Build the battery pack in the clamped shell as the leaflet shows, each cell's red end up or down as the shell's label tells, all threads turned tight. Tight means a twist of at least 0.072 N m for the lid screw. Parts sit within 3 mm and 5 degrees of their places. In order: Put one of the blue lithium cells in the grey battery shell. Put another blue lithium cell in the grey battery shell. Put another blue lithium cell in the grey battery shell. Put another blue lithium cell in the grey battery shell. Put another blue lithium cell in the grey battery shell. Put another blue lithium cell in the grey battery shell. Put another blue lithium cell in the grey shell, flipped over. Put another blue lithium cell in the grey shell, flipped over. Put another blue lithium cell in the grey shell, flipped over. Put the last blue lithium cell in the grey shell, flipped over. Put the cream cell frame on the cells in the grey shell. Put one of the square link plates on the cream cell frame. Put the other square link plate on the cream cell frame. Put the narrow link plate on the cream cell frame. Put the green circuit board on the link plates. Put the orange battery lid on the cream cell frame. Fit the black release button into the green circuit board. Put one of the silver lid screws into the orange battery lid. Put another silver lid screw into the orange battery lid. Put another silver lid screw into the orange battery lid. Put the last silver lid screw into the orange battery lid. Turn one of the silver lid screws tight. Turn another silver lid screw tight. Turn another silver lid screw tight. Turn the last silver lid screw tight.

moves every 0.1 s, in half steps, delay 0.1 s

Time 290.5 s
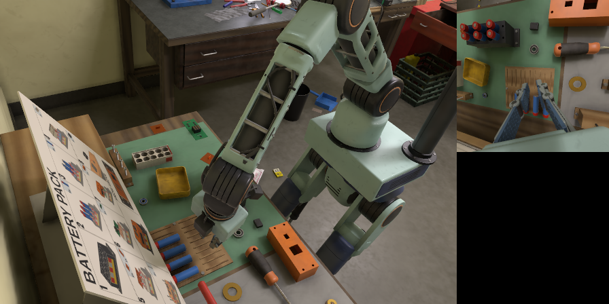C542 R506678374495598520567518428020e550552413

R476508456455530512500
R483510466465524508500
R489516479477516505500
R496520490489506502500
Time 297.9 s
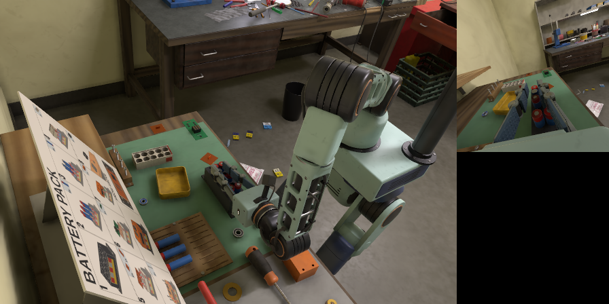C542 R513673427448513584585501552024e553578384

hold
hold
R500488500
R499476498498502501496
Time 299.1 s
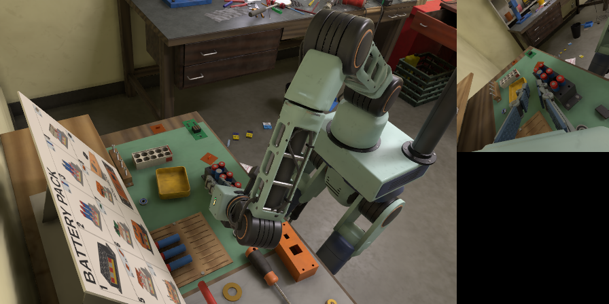C542 R509671409479556580595531503020e550562399

R483514440445540514500
R483514440446540513500
R482514438445540514500
R483512440445538514500
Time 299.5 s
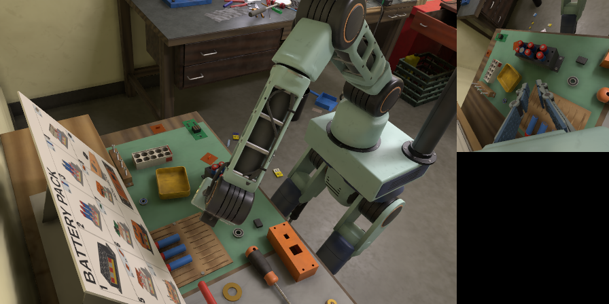C542 R505674396493583555586533462020e548556408

R481512441445538514500
R481512441445538514500
R483512440446538513500
R484512441446538513500
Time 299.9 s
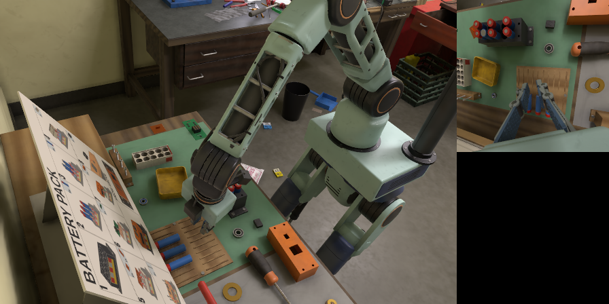C542 R501677383495598520568519429020e548550418

R485512450454532510500
R488512463465526508500
R492518477477516505500
R499522491489506502500
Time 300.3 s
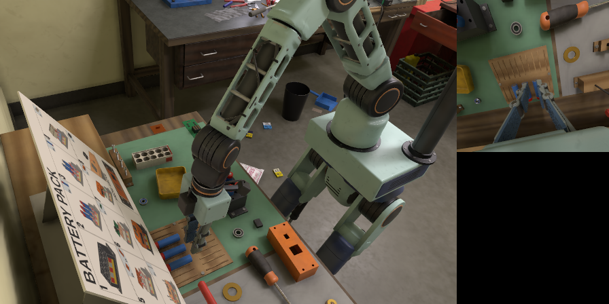C542 R499680374490599495551501414020e547548423

hold
R501506502498500501500
hold
hold
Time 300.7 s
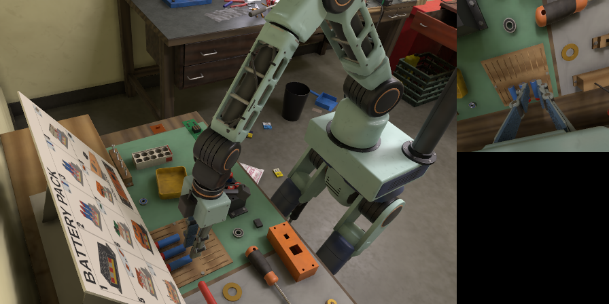C542 R499682374489599494551500414020e547549423

R499508498
R501518497
R502528499
R500532500
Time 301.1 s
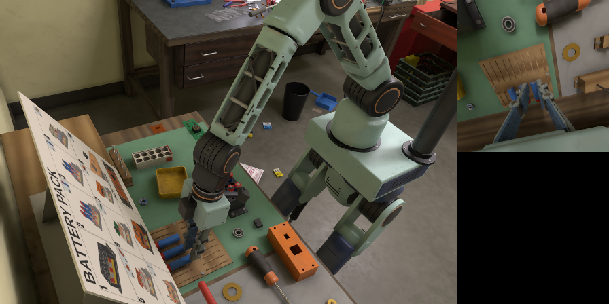C542 R499685374489599494551500414020e545551421

R500530500
R500522500
R500510500
hold
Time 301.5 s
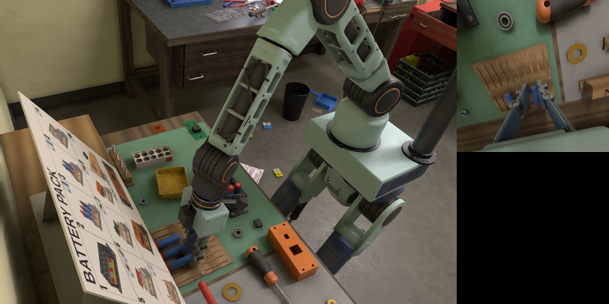C542 R499690374489599494551500414020e544553420

hold
R500500500500500500489
hold
hold
hold
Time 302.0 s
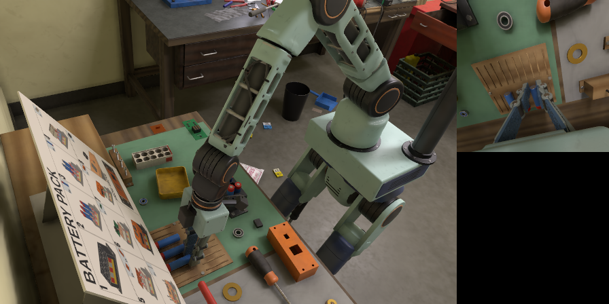C542 R499690374489599494551500414017e544553419

hold
hold
R500488500
R501474502503500501500
R506462513512492497500
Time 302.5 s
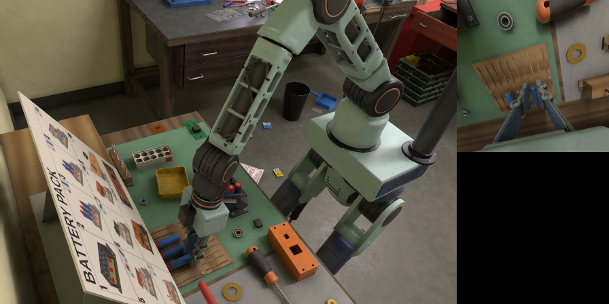C542 R499687374489599494551501414017e545552420

R510460527522484493500
R516462544537474491500
R522464557549464488500
R525464565555460486500
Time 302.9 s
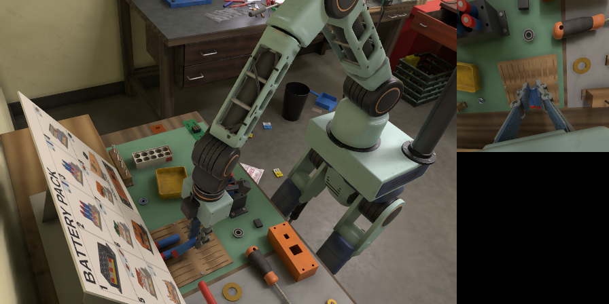C542 R502679383494598518567517427017e548550418

R523464566557460485500e503516467
R524464568560458486500
R525464565558458487500
R526462567557458485500
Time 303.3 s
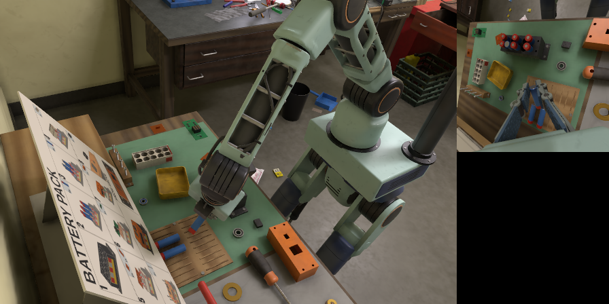C542 R507671397492584554587532462017e550553411

R525462569559458484500
R524462568560458486500
R524462568560458486500
R523460566558458487500
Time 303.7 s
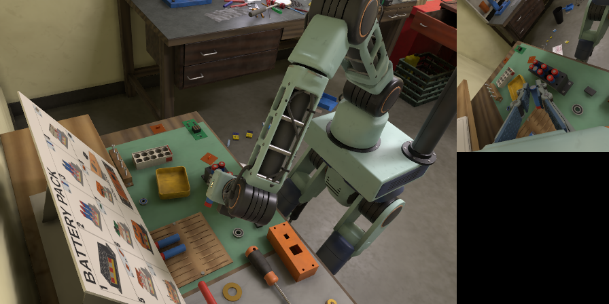C542 R512662412478556580595530505017e554555403

R522462564557460485500
R524462563557460485500
R522468560554462487500
R518490548543470489500
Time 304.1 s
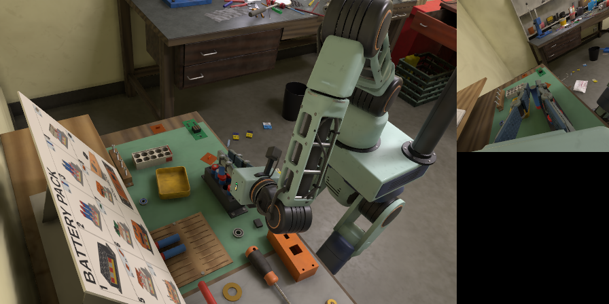C542 R516654425456524587590510543017e558557397

R513516535531480492500
R507528519517488496500
R503528508506496498500
R500518500
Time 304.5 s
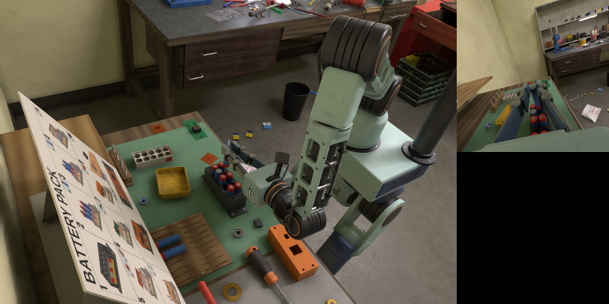C542 R518658430448512584585500553017e557563391

hold
hold
hold
R500502500
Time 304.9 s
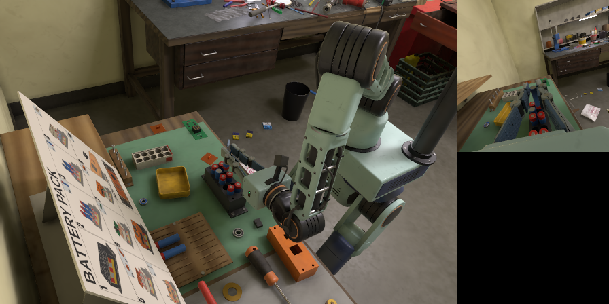C542 R518660430448513585585500552017e556565390

R500506500
R500512500
R500518500
R500524500e486522493
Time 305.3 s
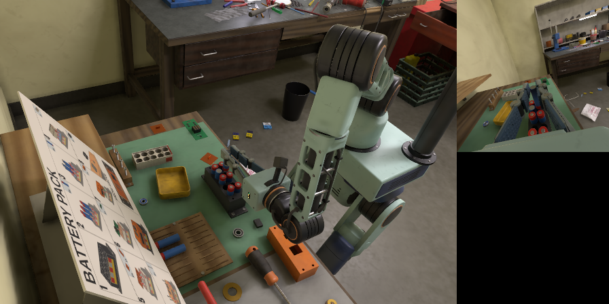C542 R518662430448513585585500552017e555568389

R500528500
R500526500
R500520500
R500514500
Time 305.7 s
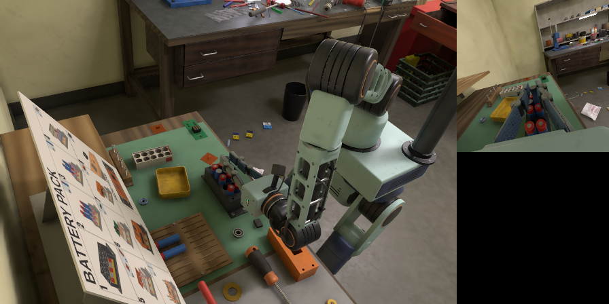C542 R518667430448512585585500552017e553573387

R500510500
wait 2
R500500500
hold
R500502500
R500510500
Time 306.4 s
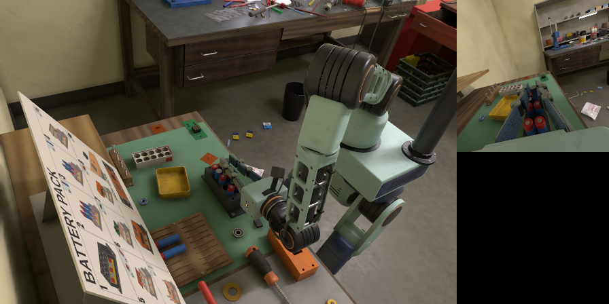C542 R518669430448513585585500552017e553574386

R500518500
R500520500
R500520500
hold
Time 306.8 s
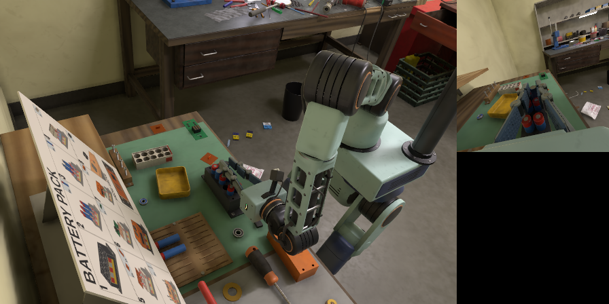C542 R518672430448513585585500552017e552578385

R500504500
hold
hold
R500500500500500500510
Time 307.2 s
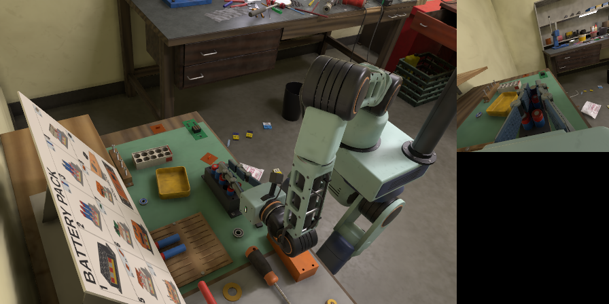C542 R518673430448513585585500552017e552578384

R500500500500500500507
hold
hold
hold
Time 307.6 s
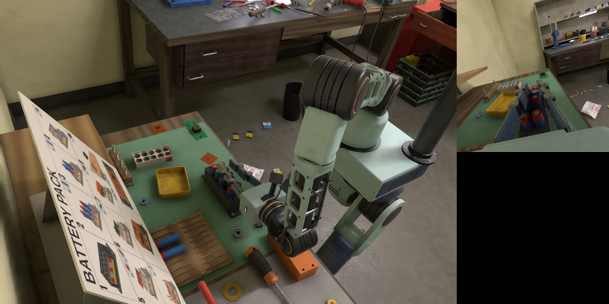C542 R518673430448513585585500552024e552578384

hold
R500488500
R499474498498502501496
R496456490492506503500
R492450484483512504500
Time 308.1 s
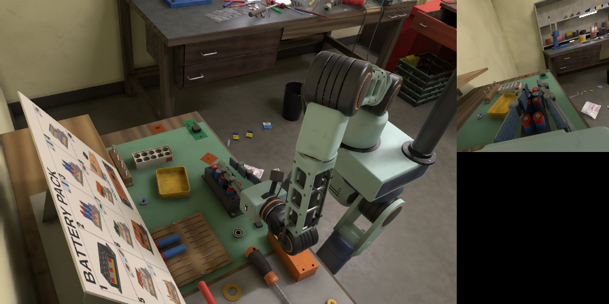C542 R518670430449514585586501551022e553572387

R485472469468524509500
R478502455455534512500
R473518446449540513500
R473522446446540513500
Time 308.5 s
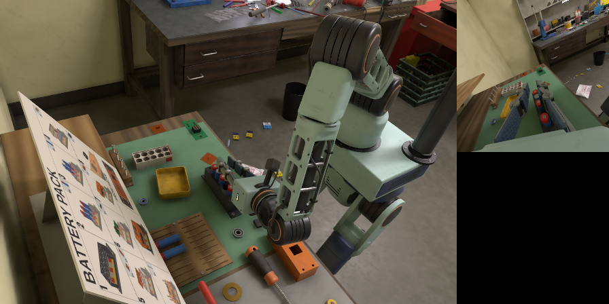C542 R514666422464534587593518531020e552562397

R472522445445540514500
R473524443443540515500
R474524445446540516500
R472522445446540516500
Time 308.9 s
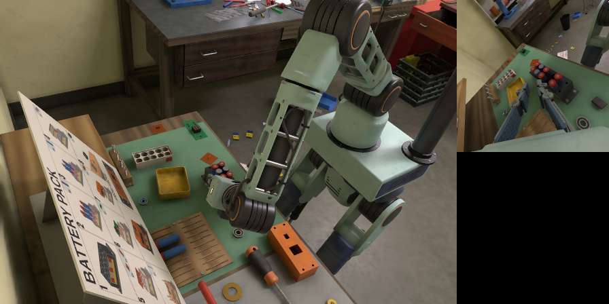C542 R509671410485565574594533491020e549557406

R472522445445538514500
R473522446445538514500
R472522445443540515500
R473522443445540514500
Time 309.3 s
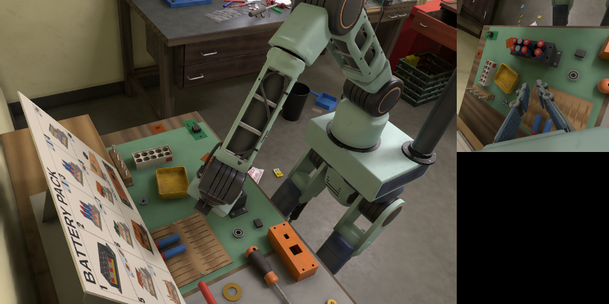C542 R503676398495589546582530451020e547552416

R473522443445540514500
R473520446446536513500
R476516456454532510500
R483514466463526509500
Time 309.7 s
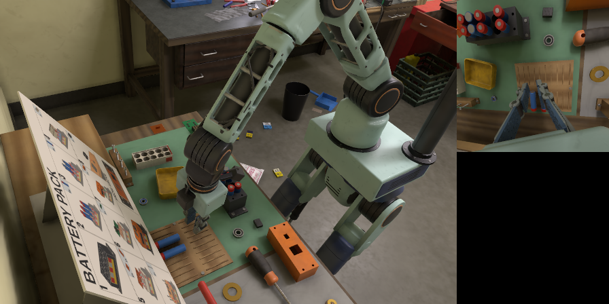C542 R497680386494599510561512422020e545550424

R489510476474518507500
R495506484483510504500
hold
R502502499498502501500
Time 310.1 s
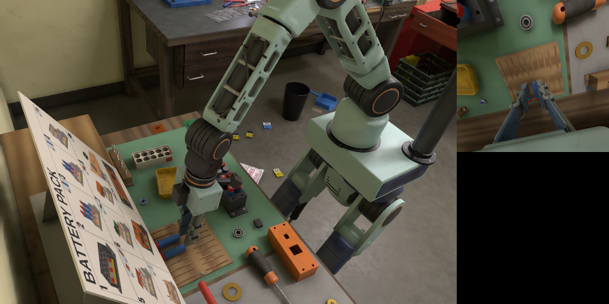C542 R495682381490599494551500414020e545549427

hold
hold
R500508500e490506504
R499518498
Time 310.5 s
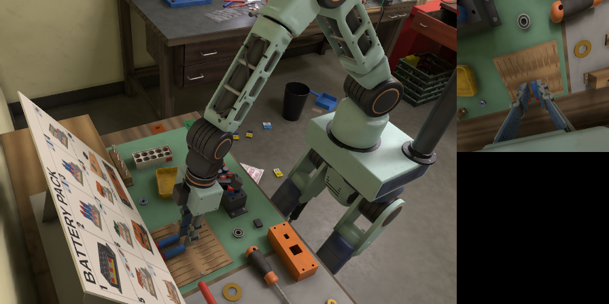C542 R495682381489599494550500414020e545549427

R499528498
R499534498
R500530500
R500520500
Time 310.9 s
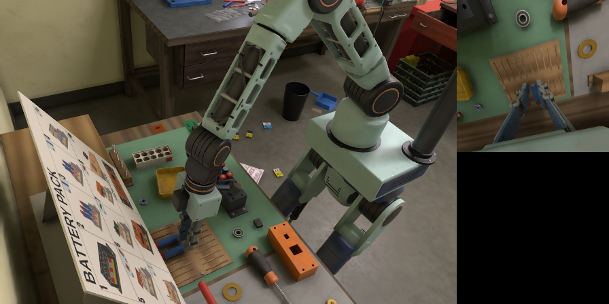C542 R495688380489599494550500414020e542553425

R500510500
R500504500
hold
R501500502500500500489
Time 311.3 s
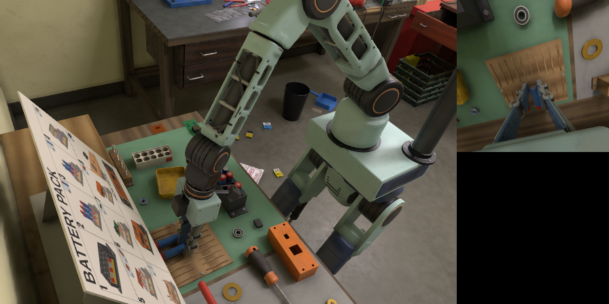C542 R495690380489599494550500414020e541553425

R500500500
hold
hold
hold
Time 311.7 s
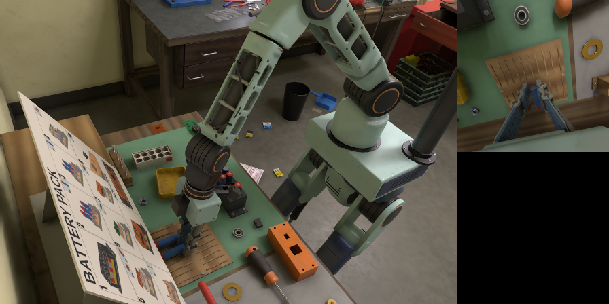C542 R495690380489599494550500414017e541553425

hold
R500488500
R501474502502500499500
R506464510510492496500
R514462517522484493500
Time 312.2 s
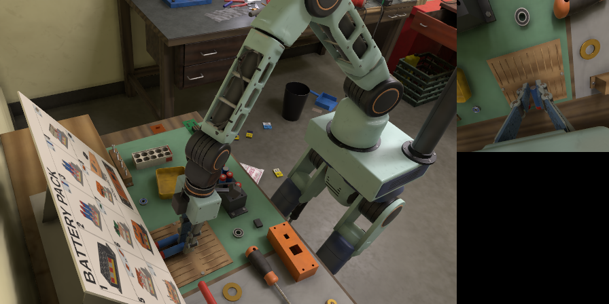C542 R495688381490599494550500414017e542552426

R520464528537472491500
R525468536549464488500
R530472543555462486500
R531472544557460485500
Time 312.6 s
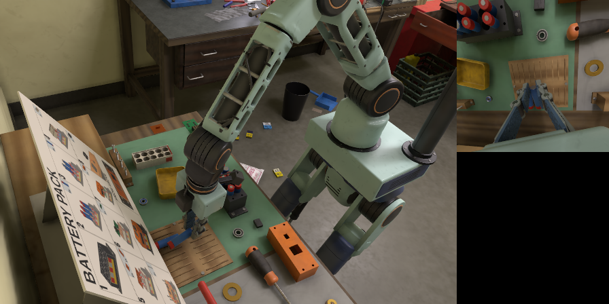C542 R499679388495597522569519430017e546552419

R530470543555460486500
R531468544557458485500
R529468546558458487500
R528470544558460487500
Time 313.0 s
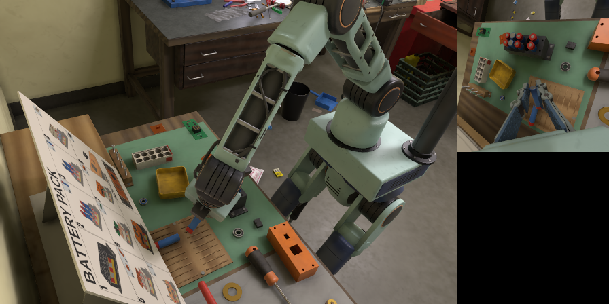C542 R506672397492581558588532466017e548556408

R530470543555460486500
R530468543555460486500
R528466544557458485500
R527468542557460485500
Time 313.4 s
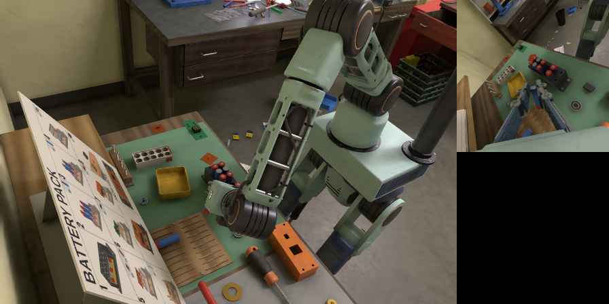C542 R511666405480558579595530502017e551559400

R526468540555462486500
R525468539552462488500e517520468
R523478533545468488500
R519488526536474489500
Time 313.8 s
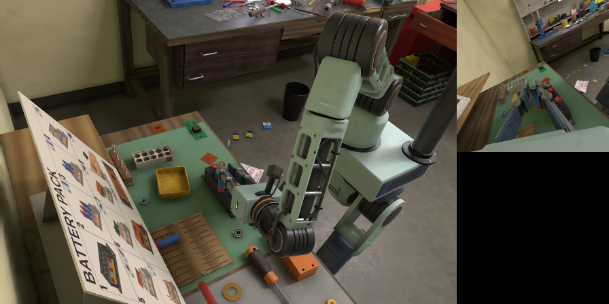C542 R516659414458526587591512540017e556563392

R511504514522486493500
R504518507509494499500
R499516503
R500506500
